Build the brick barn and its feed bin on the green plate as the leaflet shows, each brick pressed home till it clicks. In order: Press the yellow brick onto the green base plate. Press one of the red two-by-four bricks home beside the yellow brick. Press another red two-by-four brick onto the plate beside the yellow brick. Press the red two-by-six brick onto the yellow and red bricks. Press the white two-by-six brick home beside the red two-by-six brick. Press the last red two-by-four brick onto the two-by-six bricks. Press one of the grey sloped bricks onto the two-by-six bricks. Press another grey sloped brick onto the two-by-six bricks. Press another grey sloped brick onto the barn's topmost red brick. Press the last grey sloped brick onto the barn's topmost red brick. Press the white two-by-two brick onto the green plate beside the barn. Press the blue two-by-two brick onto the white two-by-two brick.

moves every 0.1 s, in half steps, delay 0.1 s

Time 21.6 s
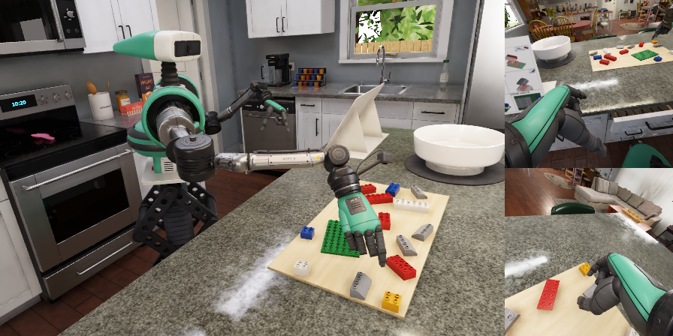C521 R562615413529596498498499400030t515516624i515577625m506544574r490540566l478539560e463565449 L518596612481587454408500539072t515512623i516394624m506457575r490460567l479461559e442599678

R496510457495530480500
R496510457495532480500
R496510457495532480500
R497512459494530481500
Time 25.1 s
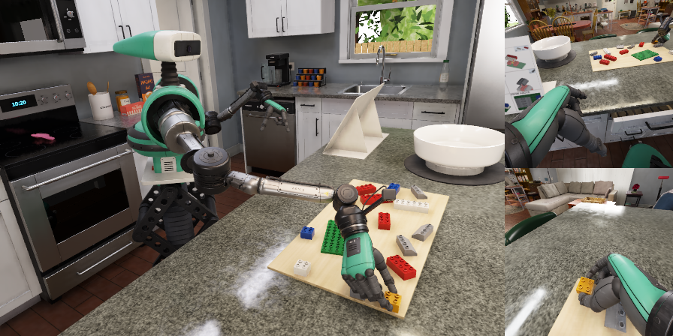C521 R564629395551581472451500413019t515523624i515570625m506544574r490540566l478539560e470576455 L518596612481587454408500539072t515512623i516394624m506457575r490460567l479461559e442599678

Rt500503500i500496500
Rt500506499i500494499
Rt502523493i503478492m500500497r500500498l501500498
Rt504537484i506464483r500500497
Rt505541481i507461480m500500497r500500497l501500497
Rt505541481i507460480m500500497r500500497
R500488500i507460479m500500497r500500497l501500497
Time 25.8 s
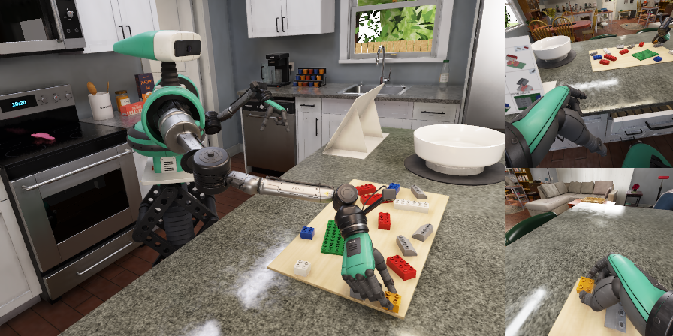C521 R564629395551581472451500413013t515527624i516566625m506544572r490540564l479539558e470576455 L518596612481587454408500539072t515512623i516394624m506457575r490460567l479461559e442599678

R499470501m500500497r500500497
R498454515m500500497r500500497l500500498
R497446541500496500500m500500497r500500497l500500498
R496450566500494500500
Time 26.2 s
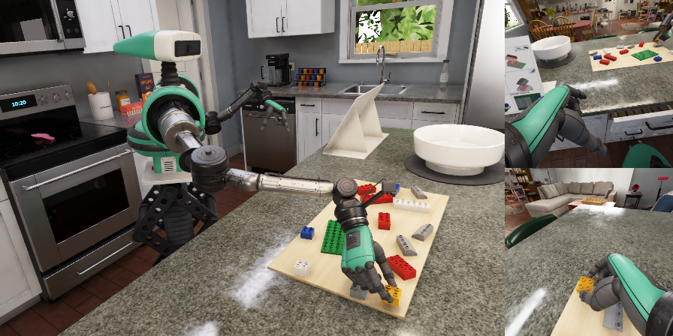C521 R564625396551581472451500413013t515527624i516567625m506544568r490540561l480539555e469574453 L518596612481587454408500539072t515512623i516394624m506457575r490460567l479461559e442599678

R495464586500492500500m500500497r500501498l500501498
R495478600500492500500
R493486604500492500500
R493494604500492500500m500501498r499501499l500501499
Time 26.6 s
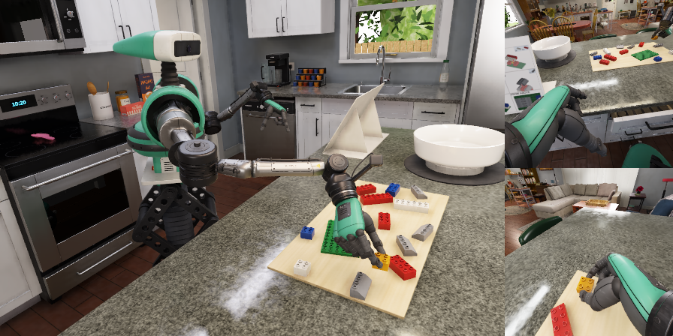C521 R562615414553581474456500410013t515527624i516567625m506544564r491540558l479540552e463568449 L518596612481587454408500539072t515512623i516394624m506457575r490460567l479461559e442599678

R493500604501492501500
R493506604501490501500
R493512604501490501500r500502499l500501499e507510505
R493518602500492500500
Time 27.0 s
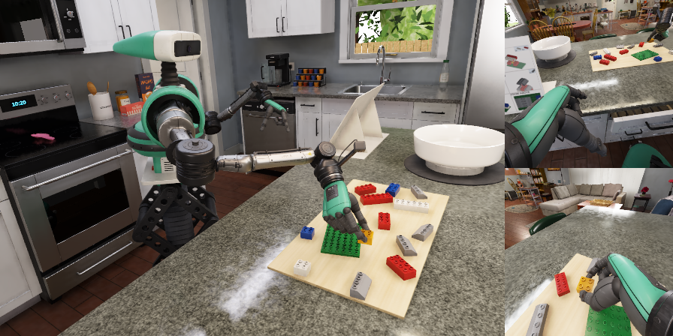C521 R560614433554581477460500408013t515527624i516567625m506545563r490541557l478541551e462568449 L518596612481587454408500539072t515512623i516394624m506457575r490460567l479461559e442599678

R495520595501494499500
R496524581503494500500
R496524561501494501500
R497524541
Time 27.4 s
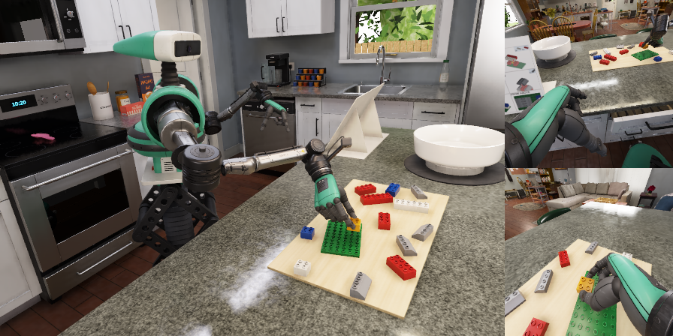C521 R559618456555581480466500406013t515527624i516567625m506545562r490543556l478542551e465573451 L518596612481587454408500539072t515512623i516394624m506457575r490460567l479461559e442599678

R498524518500498500500
R498518504
R500508500
R500502500
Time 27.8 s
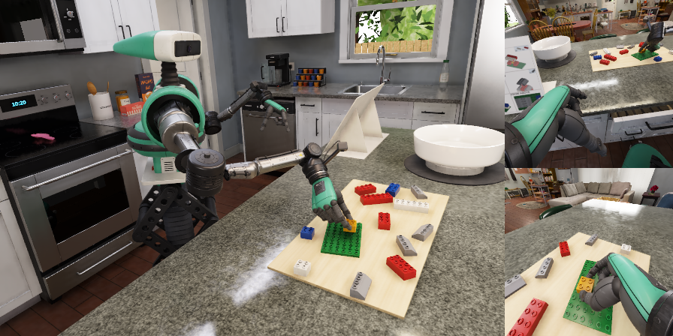C521 R558623461555581481468500405013t515527624i516567625m506545562r490543556l478542551e466576453 L518596612481587454408500539072t515512623i516394624m506457575r490460567l479461559e442599678

hold
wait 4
R503502509500498500500
R504504516
R504506519500498500500
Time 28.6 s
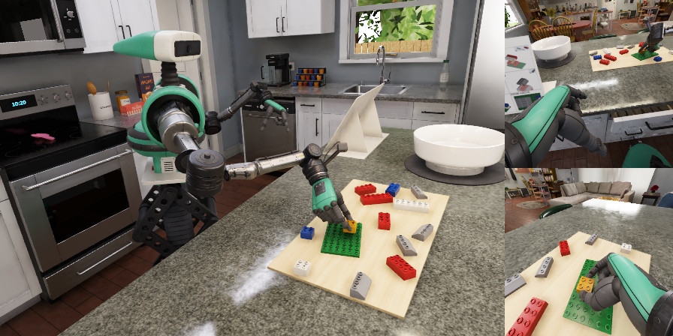C521 R559623462555581482468500405013t515527624i516567625m506545562r490543556l478542551e467577453 L518596612481587454408500539072t515512623i516394624m506457575r490460567l479461559e442599678

R502508511500498500500
R501508507
R500508503
R500506500
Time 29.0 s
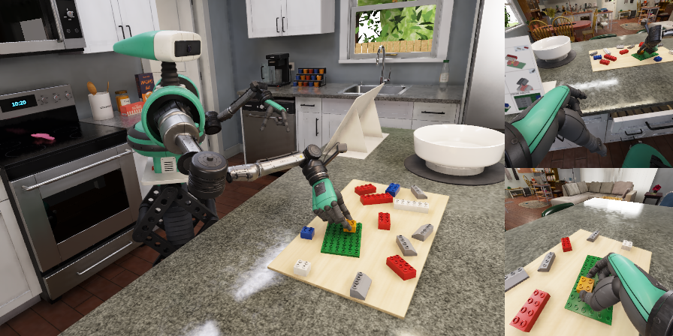C521 R559625465556581483470500405013t515527624i516567625m506545562r490543556l478542551e468579454 L518596612481587454408500539072t515512623i516394624m506457575r490460567l479461559e442599678

R499504499
hold
hold
hold
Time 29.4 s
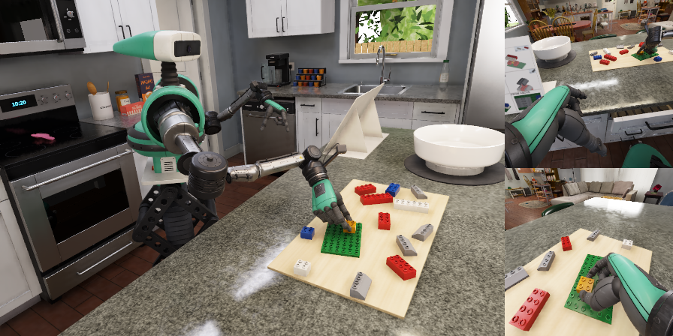C521 R559626465556581483470501405013t516527624i516567625m506545562r490543556l478542551e468579454 L518596612481587454408500539072t515512623i516394624m506457575r490460567l479461559e442599678

R500510500
R500516500499500499500
R501520499
R503524497503500500500
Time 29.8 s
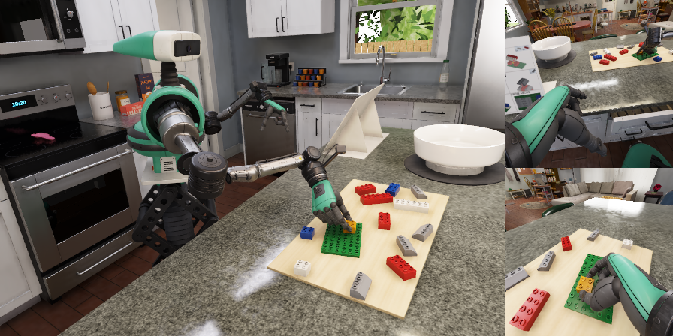C521 R559626465557580482470500405013t516528624i516567625m506545562r490543556l478542551e467579454 L518596612481587454408500539072t515512623i516394624m506457575r490460567l479461559e442599678

R504522496506500500500
R504524496
hold
R506524497498500504500
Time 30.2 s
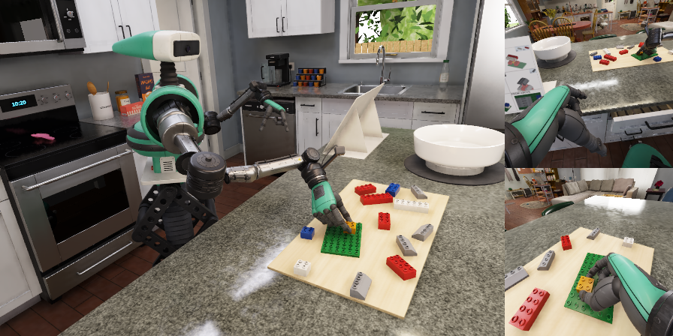C521 R559627465558580483470502405013t516527624i516567625m506545562r490543556l478542551e467579454 L517596612481587454408500539072t515512623i516394624m506457575r490460567l479461559e442599678

R501524499497500506500
R500524500494500505500
hold
R501524499
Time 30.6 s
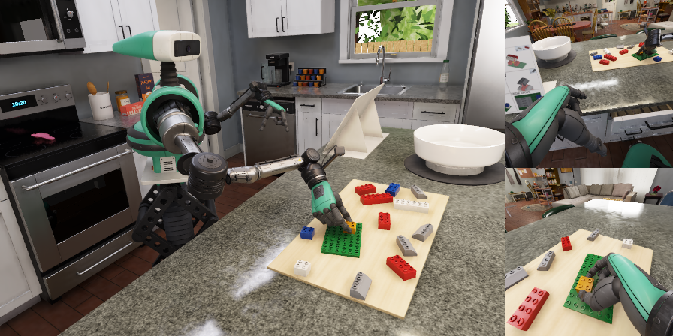C521 R559627465557580480470498405013t517528624i516567625m506545562r490543556l478542551e468580455 L518596612481587454408500539072t515512623i516394624m506457575r490460567l479461559e442599678

R503524497506500503500
R504522496507500502500
R503516497
R503510497
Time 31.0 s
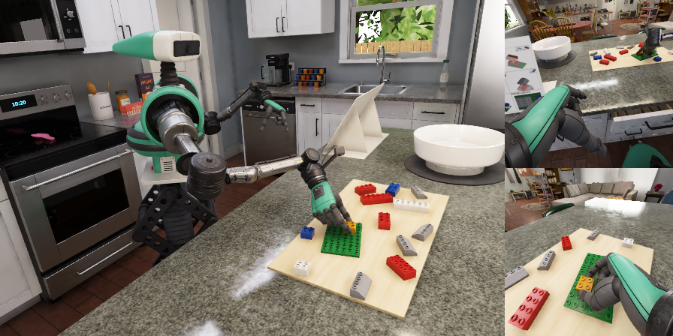C521 R559627465558580482470500405013t517528624i516567625m506545562r490543556l478542551e467580454 L517596612481587454408500539072t515512623i516394624m506457575r490460567l479461559e442599678

R503504497
R501500499
hold
hold
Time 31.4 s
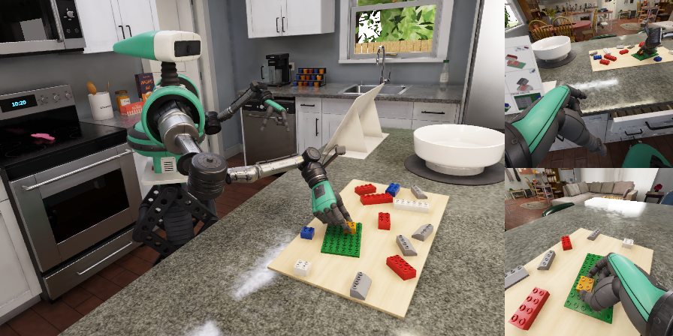C521 R559627465557580483470500405013t516528624i516567625m506545562r490543556l478542551e467580454 L518596612481587454408500539072t515512623i516394624m506457575r490460567l479461559e442599678

hold
R499500499t502522493i503478493
Rt500500499i500499500
Rt500499500i500501500
Rt500499500i500502500
Rt500499500i500502500
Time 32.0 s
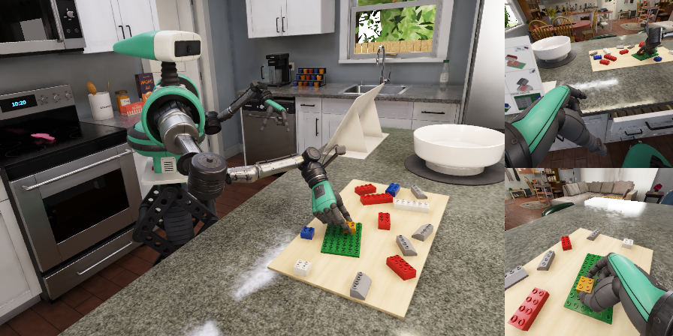C521 R559627465557581483470501405017t516524624i516569625m506545562r490543556l478542551e467579454 L518596612481587454408500539072t515512623i516394624m506457575r490460567l479461559e442599678

Rt500499500i500502500
Rt500492500i500507500m500499504r500500503l500499503
Rt499492500m500499506r500499504
Rt499495500i499504500m500500507r500497505l501498506
Rm500500506r500498505l500499503
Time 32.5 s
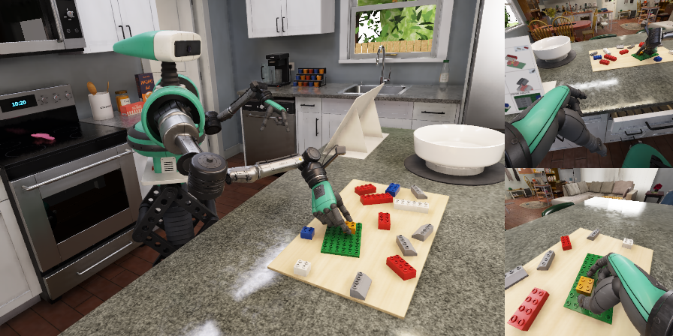C521 R559627465557581483470501405027t515518624i516576625m506544567r490542559l478541553e467579454 L518596612481587454408500539072t515512623i516394624m506457575r490460567l479461559e442599678

R501498501m500500506r500500504l501498503e500514506
R501498501499500501500r500501503l501499503e494534511
R501502501r500500502e489550518
Rr500500502e485558522
